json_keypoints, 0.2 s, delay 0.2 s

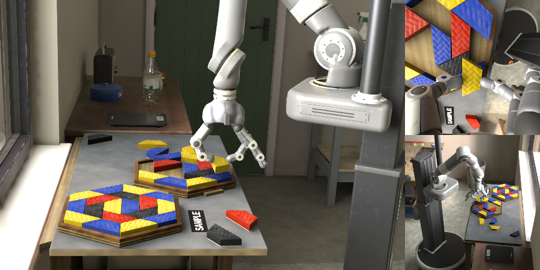R 301 267 917, 0 1 -100, -86 -50 0, 33, tips 0 -31 158, 30 113 166, 0 26 160, -30 113 165. Base. Camera -270 1809 1465, 36 -89 -28, -92 -39 5
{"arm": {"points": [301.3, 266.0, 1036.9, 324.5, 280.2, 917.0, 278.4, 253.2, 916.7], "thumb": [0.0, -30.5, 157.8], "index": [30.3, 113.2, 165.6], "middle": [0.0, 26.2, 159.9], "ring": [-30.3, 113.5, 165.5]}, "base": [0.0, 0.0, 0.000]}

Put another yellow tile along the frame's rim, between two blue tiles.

{"arm": {"points": [318.0, 216.1, 1027.4, 334.8, 224.7, 907.3, 301.1, 206.2, 907.5], "thumb": [0.0, -29.1, 157.0], "index": [30.3, 113.5, 166.2], "middle": [0.0, 24.6, 159.6], "ring": [-30.3, 113.7, 165.3]}}
